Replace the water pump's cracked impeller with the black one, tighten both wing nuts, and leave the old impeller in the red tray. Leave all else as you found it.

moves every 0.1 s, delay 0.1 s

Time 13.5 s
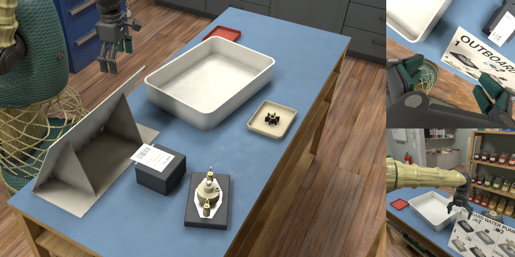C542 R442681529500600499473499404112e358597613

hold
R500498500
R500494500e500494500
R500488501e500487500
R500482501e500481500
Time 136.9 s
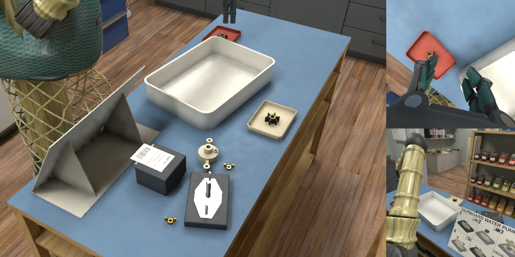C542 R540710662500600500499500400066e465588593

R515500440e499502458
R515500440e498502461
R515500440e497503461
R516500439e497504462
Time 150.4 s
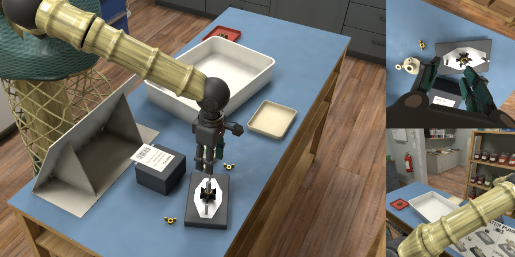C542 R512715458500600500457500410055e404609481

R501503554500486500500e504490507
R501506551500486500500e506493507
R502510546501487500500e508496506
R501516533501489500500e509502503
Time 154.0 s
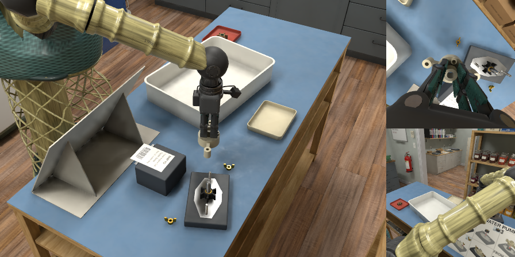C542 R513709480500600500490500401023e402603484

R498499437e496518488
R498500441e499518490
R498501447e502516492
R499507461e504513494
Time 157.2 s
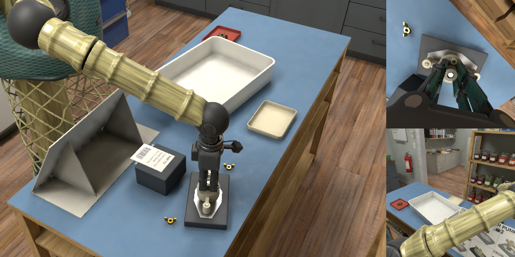C542 R511726444500600500488500401023e405620475

R500504501
R500504501
R500504500
R500504500
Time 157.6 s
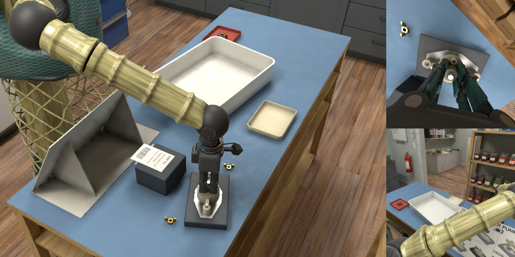C542 R512728444500600500488500401023e405621475

R500504501
hold
hold
R500500500
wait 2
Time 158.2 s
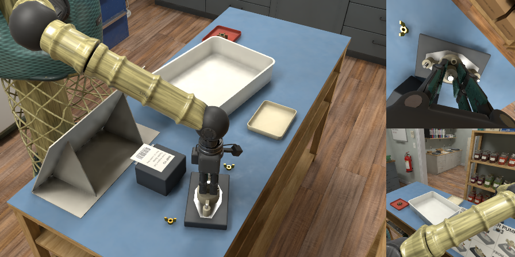C542 R512729444500600500488500401023e406621475

hold
hold
R500499501
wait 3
R500499501500500500519
hold
hold
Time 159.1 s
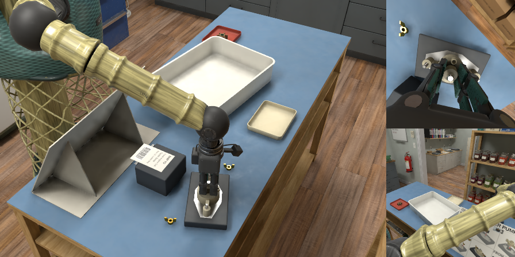C542 R512729444500600500488500401027e406621475

hold
R500496500
R499486501
R498475501
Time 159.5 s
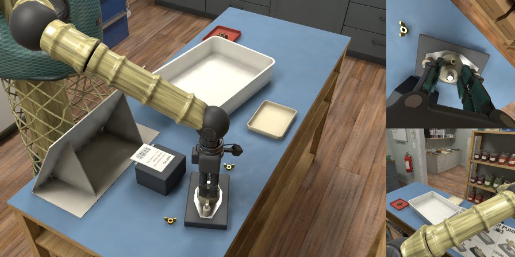C542 R512728444500600500488500401042e406621475

R495467499
R489468494e482492498
R477481486
R465496478
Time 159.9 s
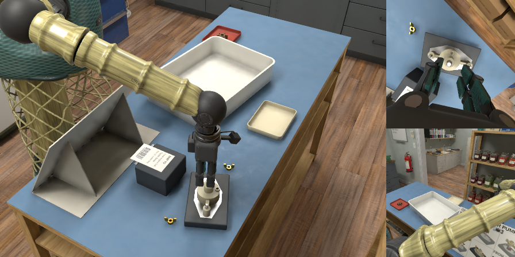C542 R508715442500600500488500401042e400617476

R458504473500499500500
R458510473e462513486
R463519477e470518487
R473528484e482518490
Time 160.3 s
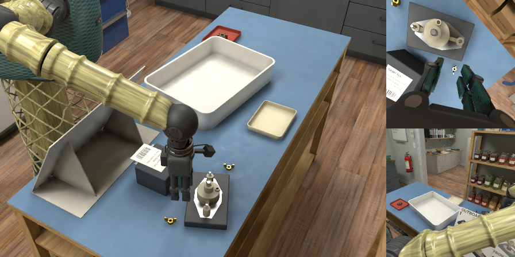C542 R493717431501600500489500401042e385620470

R485532492e493516493
R493526498e501513495
R498515502
R500503504
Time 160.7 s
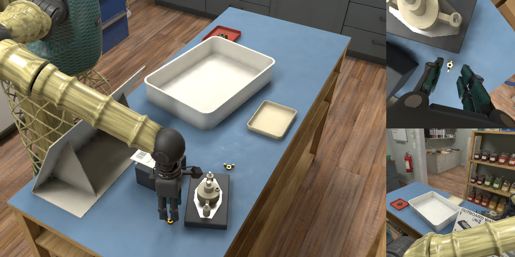C542 R485730425500600500489500401042e380626467

hold
hold
hold
hold
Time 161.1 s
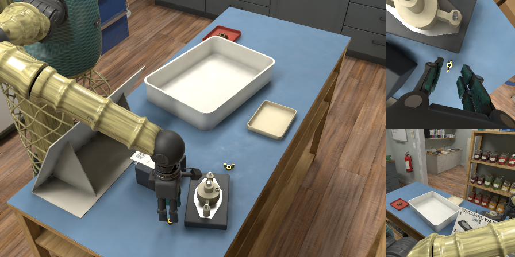C542 R484731425500600500489500401042e380624468

hold
hold
R500501503
R500501503
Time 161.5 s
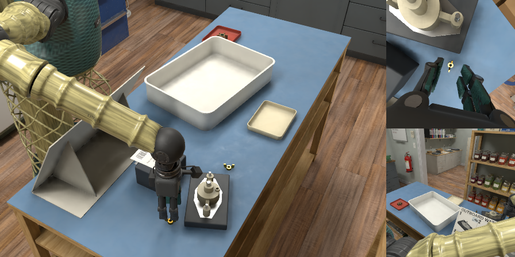C542 R485731426500600499489500401042e380624468

hold
hold
R499502500
R499502500500500500492
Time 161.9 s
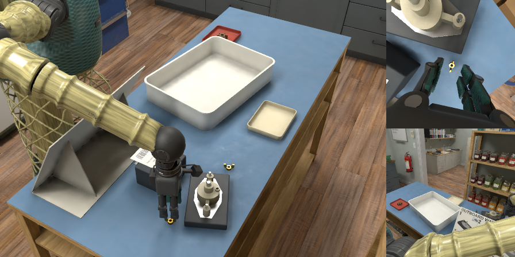C542 R485731427500600499489499401042e380624468

R499507499
R499515498
R499522498501501500500
R499525499
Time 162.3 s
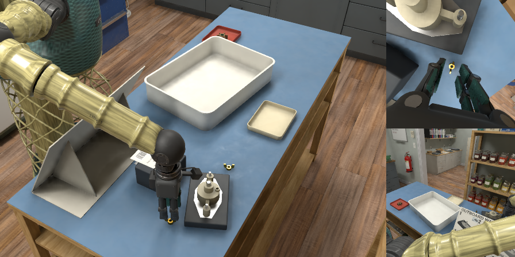C542 R485733427500600499489499401034e381626467

R499520499500501500500e504515495
R500510499e501511496
R499503500e500506498
Re500503499
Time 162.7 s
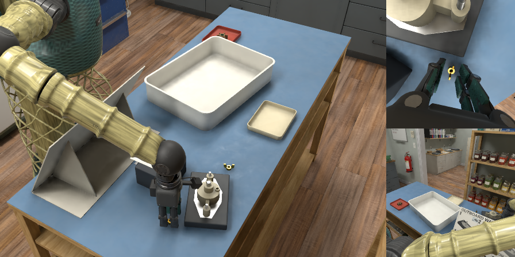C542 R484741426500600500488500401034e383630466

hold
R500499502
R500499502500500500466
hold
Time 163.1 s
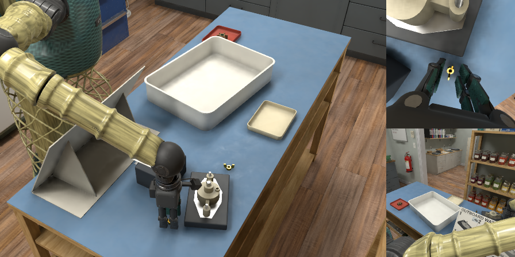C542 R484742426500600500488500401034e382630466

hold
hold
hold
R500492503499497500500
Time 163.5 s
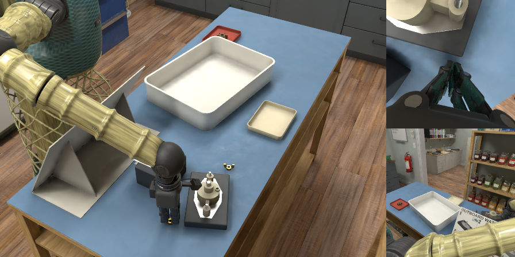C542 R484742426500600500488500401003e382629466

R500482503500493500500
R500472503500482500500
R501467503500469500500e489508496
R504467503500462500500e491512495
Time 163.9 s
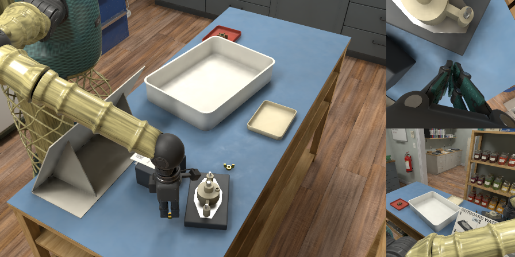C542 R484735426500600500501500400003e380627467

R507468502500459500500e497511496
R513472502500458500500e507508498
R520477502500459500500e518506500
R527485503500459500500e526507501
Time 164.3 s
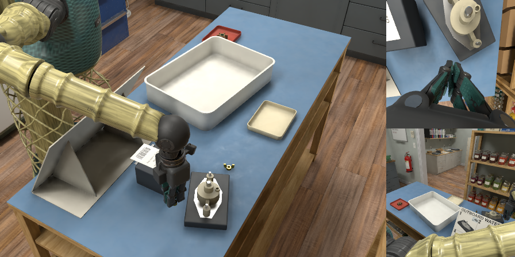C542 R489720427500600500563500423003e377628466

R531492504500458500500e532508502
R532498503499459499500e533508503
R533500503499459499500e534510504
R528505503500461499500
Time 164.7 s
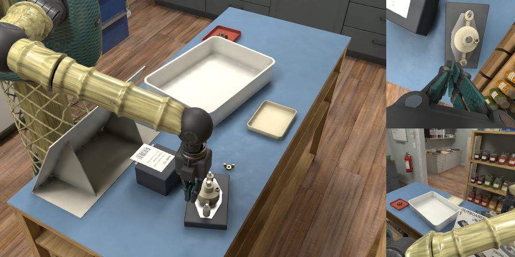C542 R502717428499600500596501474003e390627468

R520514502500467499500
R511515500500478499500
R504510499500490499500
R500505498
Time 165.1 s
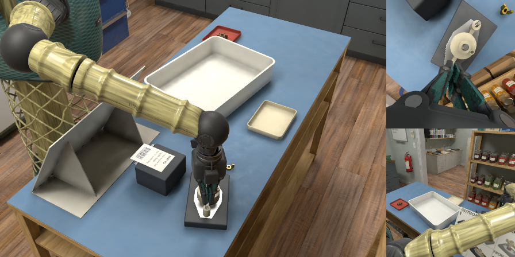C542 R510721429499600500599501515003e400631470

hold
hold
hold
hold
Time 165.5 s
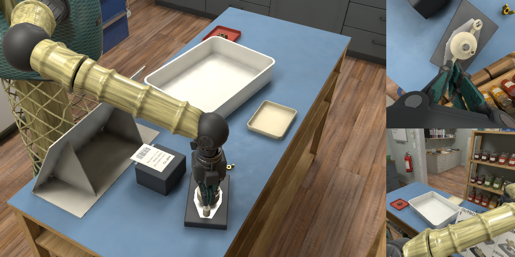C542 R510722429500600500599500516003e400632469

hold
hold
R499498500
R499497500
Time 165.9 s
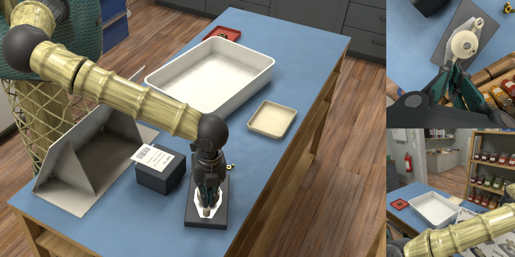C542 R510722428500600500599500515003e400632469

hold
R500498502
hold
hold
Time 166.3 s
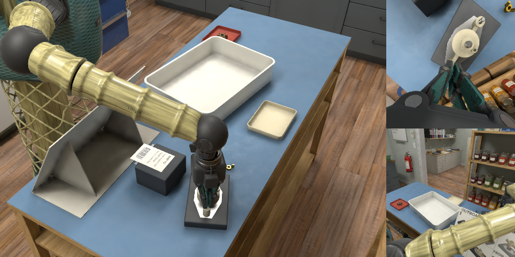C542 R510722427500600500599500515003e400632469

R500500504
R500503504
R500505503
R500505502
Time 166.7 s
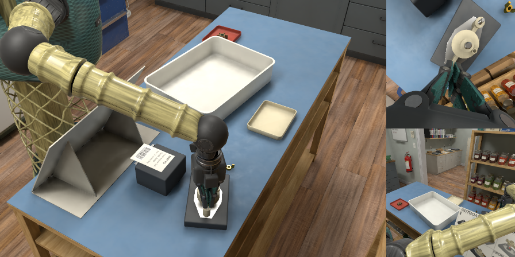C542 R510723428500600500599500516003e400631470

R500505501
R500506501
R500506501
R500508500
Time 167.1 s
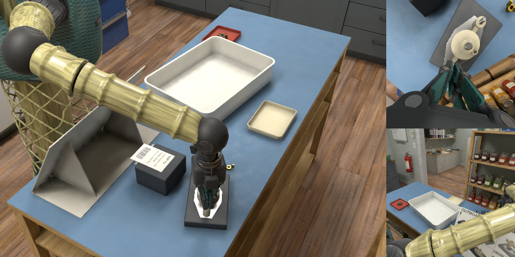C542 R510724428500600500599500515003e401632469

R499506499
hold
hold
hold
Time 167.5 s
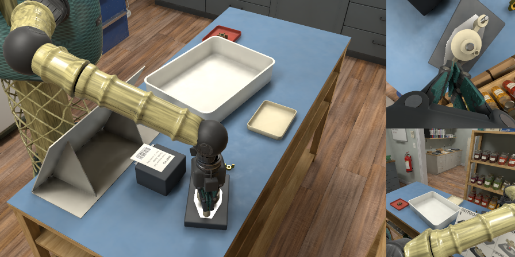C542 R510727428500600500599500515003e401633469

hold
hold
R500502499
hold
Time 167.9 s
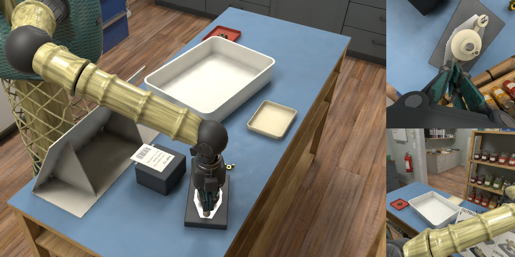C542 R510727428500600500599500515003e401634469

hold
R500502499500522500500e500500500
R499502499500543500500
R499502499500552500500
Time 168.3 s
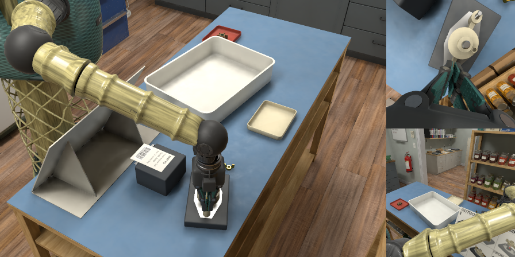C542 R510727428500600500600500494003e402634469

R500502499500553500500
R499502499500554501500e507490506
R499502500500553501500
R499502500500554500500
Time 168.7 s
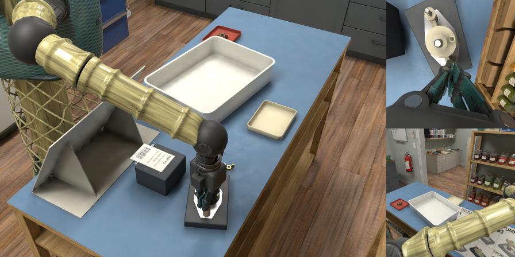C542 R510727428500600500567500426003e404629471

R499502500500553500500e509489507
R499502500500553501500
R499502500500554501500e510489509
R499502500500554501500
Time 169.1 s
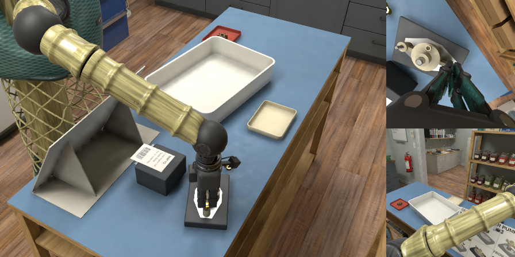C542 R510727428500600500495500400003e408624475

R499502500500553501500
R499503500500553501500e514487512
R499503500500554501500
R499503500500554501500
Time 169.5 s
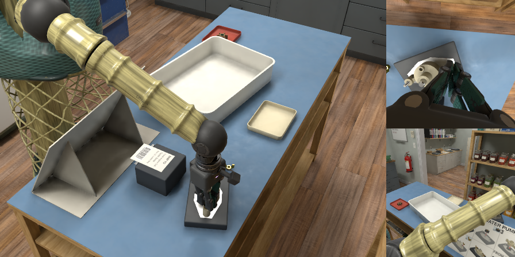C542 R510727428501600500426501433003e412618479

R499503500500550501500e516489513
R499503500501532501500
R499502500501512501500
hold
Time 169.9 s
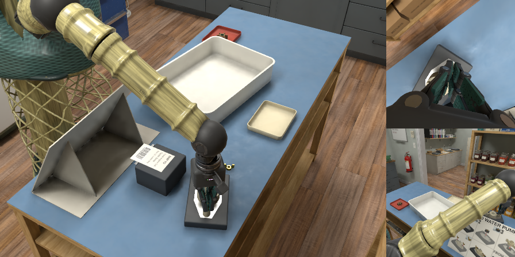C542 R510727428501600499401501484003e418613484

hold
R500500500500500500500
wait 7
R500499500500500500528
R500500500
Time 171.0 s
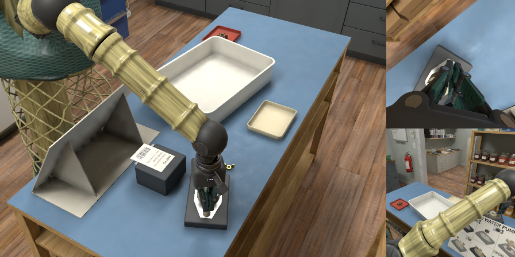C542 R510727428500600500401500484003e418613485

R499501501
R499501501
hold
R500497502500492500500
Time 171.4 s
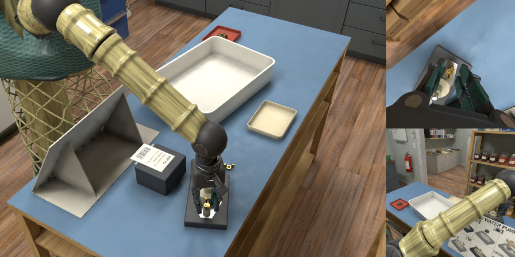C542 R510727428500600500401500484034e418613485

R500494502500479500500
R500492501500464500500
R500492500500452500500e484511487
R500494500500446500500e482514485
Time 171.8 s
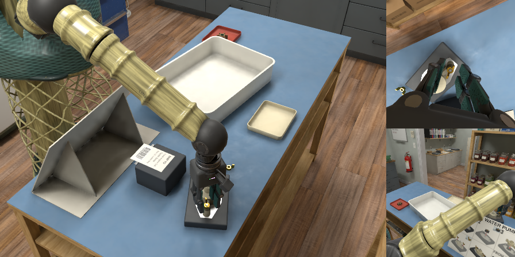C542 R510725428500600500410500456034e415614483

R500496500500445500500e484515486
R500497501500445500500
R500498501500445500500
R500498502500445499500
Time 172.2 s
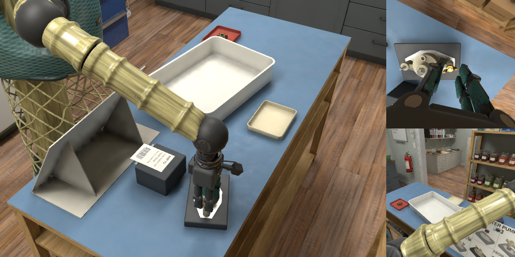C542 R510724428500600500461500408034e409620477

R500499502500445499500e489515489
R499499502500445500500
R499499501500445500500
R500500501500445500500e492516492
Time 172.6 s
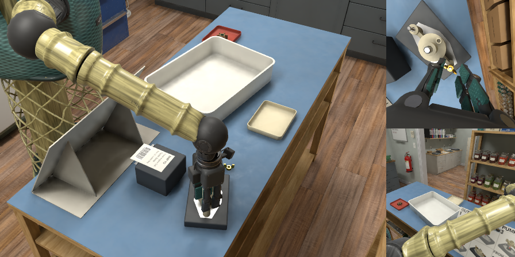C542 R510723428500600500550500413034e404626473

R500501501500446499500
R500503501500448499500
R500506502500452500500
R500508502499458500500
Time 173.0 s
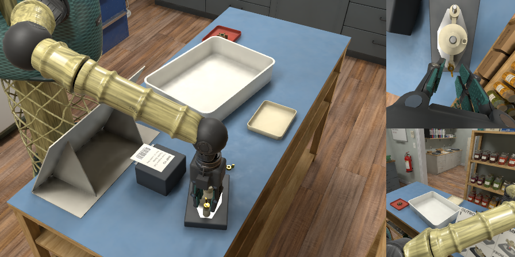C542 R510724428500600500594500467034e402631470

R500505502500475500500e498511496
R500501502500491500500
hold
hold
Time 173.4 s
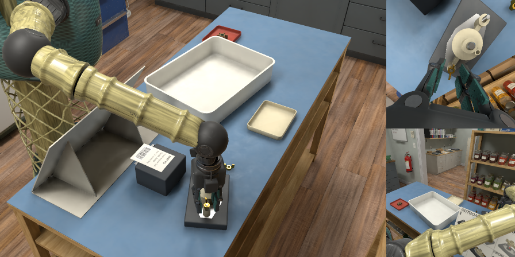C542 R510727428500600500599500516034e401634469

hold
hold
R500498503
R500498504
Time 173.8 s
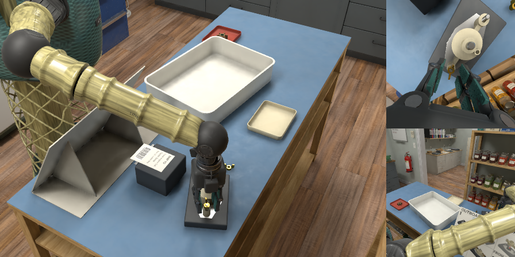C542 R510727428500600500599500516034e401634469

R500498504
hold
hold
hold
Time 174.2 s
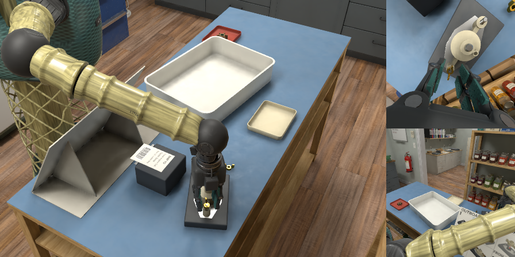C542 R510726429500600500599500516034e401633469

R499500500500500500466
hold
hold
hold
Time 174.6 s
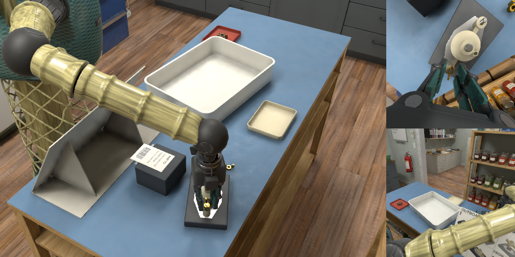C542 R510726429500600500599500516015e401633469

hold
hold
R500501501500506500500
R500501501500526500500
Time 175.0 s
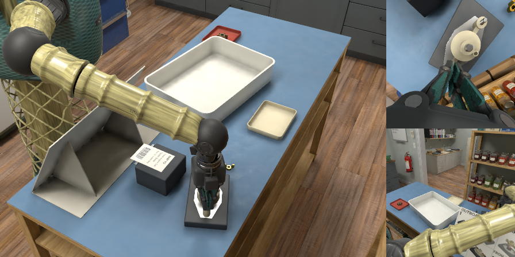C542 R510726429500600500599500516003e401634469

R500501501500544500500
R500501501500552500500e505492504
R500501501500553500500
R499501501500552500500
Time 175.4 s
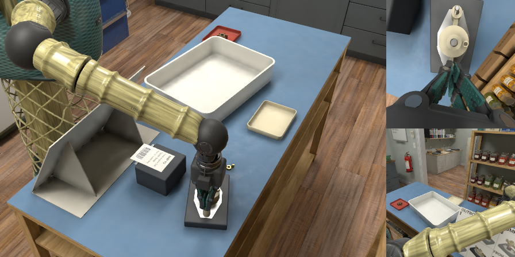C542 R510726429500600500596500471003e402631470

R499501502500552501500e508490507
R499501502501553501500
R499501502501553501500
R498501503500552501500e510489508
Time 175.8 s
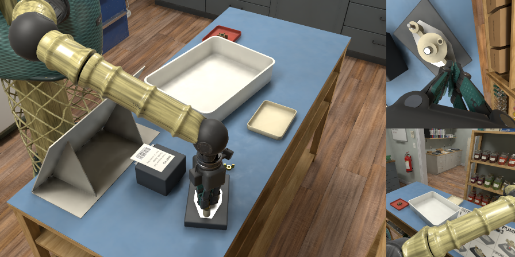C542 R510726428501600500538500408003e405626473

R498501503500552501500
R498501503501553501500
R498501504501553501500e513489510
R498501504500553501500e513489510
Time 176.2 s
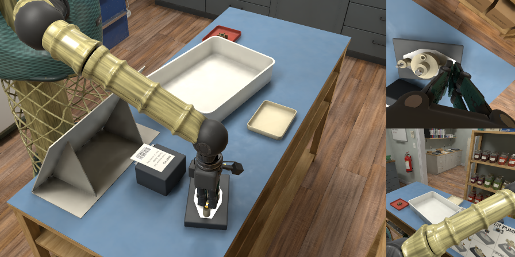C542 R510726428501600500462500408003e410620478

R498502504500552501500e515490511
R498502505501552501500e517490513
R498502505501547501500e516493512
R499501505501527502500e510499506
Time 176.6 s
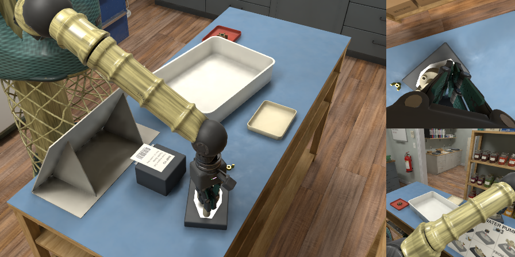C542 R510726428501600499408501461003e415613483

R499501505501509502500
hold
hold
R500499502500500500500
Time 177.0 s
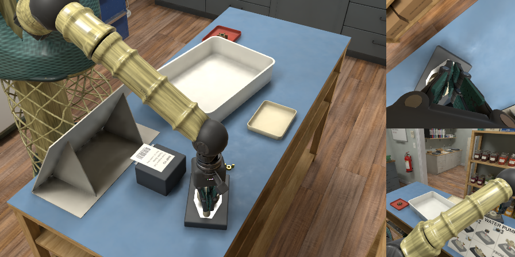C542 R510726428500600499401500485003e418612486

hold
R500499502
hold
R500499501500500500500
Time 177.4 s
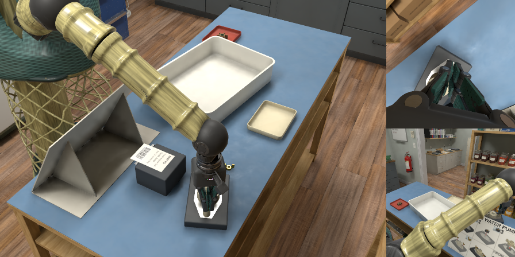C542 R510726428500600499401500485003e418611486

hold
hold
hold
R499500500
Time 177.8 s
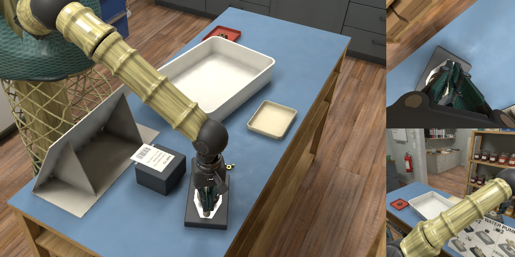C542 R510726428500600499401500486003e418612486

hold
hold
hold
R500500501500500500528
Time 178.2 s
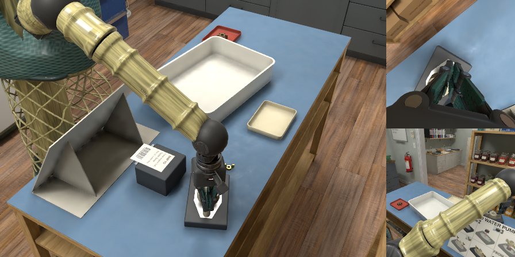C542 R510726428500600499401500486003e418613485

R500500502
R500501504501499500500
R500500504
R499499503
